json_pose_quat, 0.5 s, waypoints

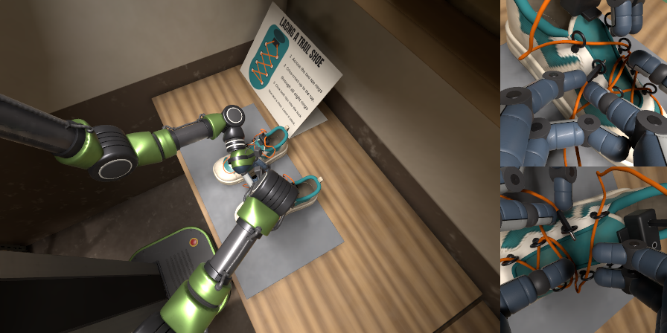R 524 8 122, 50 6 -87, 83 -32 45, 14, tips 0 -16 129, 12 15 131, -12 15 131. L 524 63 100, 35 -77 -53, -82 -53 22, 0, tips 0 8 145, 12 -7 145, -12 22 98. Base. Camera 361 -136 800, 19 37 -91, 89 -45 0
{"right": {"position": [0.524, 0.008, 0.122], "rotation": [0.125, 0.781, 0.568, 0.227], "gripper": 0.014, "thumb": [0.000, -0.016, 0.129], "index": [0.012, 0.015, 0.131], "middle": [-0.012, 0.015, 0.131]}, "left": {"position": [0.524, 0.063, 0.100], "rotation": [0.314, 0.793, -0.369, 0.370], "gripper": 0.000, "thumb": [0.000, 0.008, 0.145], "index": [0.012, -0.007, 0.145], "middle": [-0.012, 0.022, 0.098]}, "base": [0.000, 0.000, 0.000]}

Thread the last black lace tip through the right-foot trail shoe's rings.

{"right": {"position": [0.525, 0.008, 0.121], "index": [0.012, 0.016, 0.131]}, "left": {"position": [0.524, 0.055, 0.100], "rotation": [0.368, 0.777, -0.317, 0.399], "thumb": [0.000, 0.007, 0.145], "index": [0.012, -0.005, 0.145], "middle": [-0.012, 0.021, 0.098]}}
